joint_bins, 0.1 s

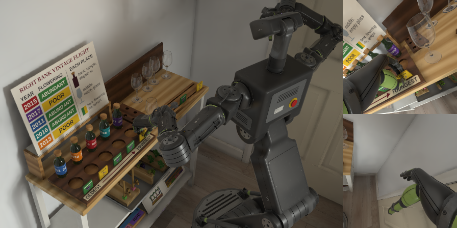R joints 103 78 -61 129 -96 104 -119, 364 -331 331, 0 0 -100, 96 -27 0, 96, tips 15 -12 123, 21 106 124, 4 106 125, -13 107 122, -28 104 102. L joints 98 109 -123 139 24 -54 74, 326 416 64, 12 4 -99, -93 -35 -13, 14, tips 15 -32 124, 24 -61 125, 6 -61 125, -10 -42 57, -22 -41 52. Torso joints 432. Base. Camera -748 1101 1256, 60 -47 -65, -59 -81 4

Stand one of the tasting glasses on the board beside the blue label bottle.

128 128 128 128 128 128 128 255 128 128 128 128 128 128 128 128 128 128 128 128 128 128 128 128 129 139 131 140 123 121 44 128 128 128 128 128 128 128 128 128 128 128 128 128 129 129 128 128 128 128
